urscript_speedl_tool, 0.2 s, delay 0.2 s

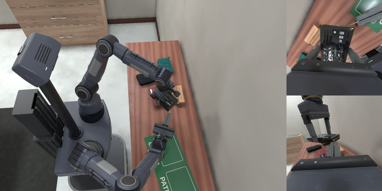R 147 1058 558, 32 -12 94, 95 0 -33, 1. L 128 1035 664, 12 99 11, -72 16 -67, 93. Base. Camera 1210, 1 84 55, 100 -1 0

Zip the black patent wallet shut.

speedl(in_tool([-0.004, 0.048, 0.055, 0.10, 0.02, 0.02]), a=5) # right
rq_move(255) # right
speedl(in_tool([0.000, 0.026, -0.008, 0.01, 0.05, 0.35]), a=5) # left
rq_move(54) # left
set_base([0.000, 0.000, 0.00])
